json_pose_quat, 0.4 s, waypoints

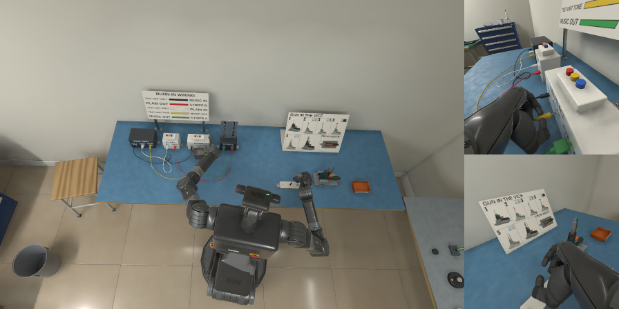R 457 -284 171, 47 44 -77, 68 -73 0, 10, tips 18 29 106, 18 65 108, 6 43 74, -10 40 66, -21 39 60. L 579 391 31, 46 13 -88, 25 -97 -1, 0, tips 18 -34 106, 19 -55 108, 7 -45 62, -10 -43 55, -22 -42 51. Base. Camera -340 75 1710, 49 4 -87, 18 -98 5
{"right": {"position": [0.457, -0.284, 0.171], "rotation": [0.127, -0.874, -0.345, -0.318], "gripper": 0.010, "thumb": [0.018, 0.029, 0.106], "index": [0.018, 0.065, 0.108], "middle": [0.006, 0.043, 0.074], "ring": [-0.010, 0.040, 0.066], "little": [-0.021, 0.039, 0.060]}, "left": {"position": [0.579, 0.391, 0.031], "rotation": [0.034, -0.962, -0.122, -0.241], "gripper": 0.000, "thumb": [0.018, -0.034, 0.106], "index": [0.019, -0.055, 0.108], "middle": [0.007, -0.045, 0.062], "ring": [-0.010, -0.043, 0.055], "little": [-0.022, -0.042, 0.051]}, "base": [0.000, 0.000, 0.000]}

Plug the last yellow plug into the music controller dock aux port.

{"right": {"position": [0.457, -0.284, 0.172], "rotation": [0.127, -0.874, -0.345, -0.319], "middle": [0.006, 0.044, 0.074]}, "left": {"position": [0.581, 0.391, 0.031], "rotation": [0.035, -0.962, -0.122, -0.241], "thumb": [0.019, -0.039, 0.104], "index": [0.020, -0.050, 0.106], "middle": [0.007, -0.045, 0.063], "ring": [-0.010, -0.043, 0.056]}}
